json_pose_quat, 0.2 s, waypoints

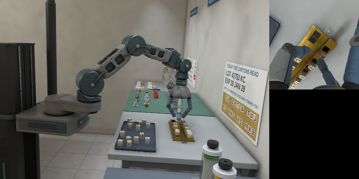R 640 184 67, 0 -3 -100, 100 -5 1, 27, tips 0 -23 158, 122 0 140, 0 23 158, -122 0 140. Base. Camera 569 -1082 437, -13 97 -19, 99 14 5
{"arm": {"position": [0.640, 0.184, 0.067], "rotation": [0.012, 0.723, 0.691, -0.009], "gripper": 0.027, "thumb": [0.000, -0.023, 0.158], "index": [0.122, 0.000, 0.140], "middle": [0.000, 0.023, 0.158], "ring": [-0.122, 0.000, 0.140]}, "base": [0.000, 0.000, 0.000]}

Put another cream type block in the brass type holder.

{"arm": {"position": [0.578, 0.172, 0.067], "rotation": [0.009, 0.809, 0.588, -0.012], "gripper": 0.026, "thumb": [0.000, -0.022, 0.158], "index": [0.123, 0.000, 0.139], "middle": [0.000, 0.022, 0.158], "ring": [-0.124, 0.000, 0.138]}}
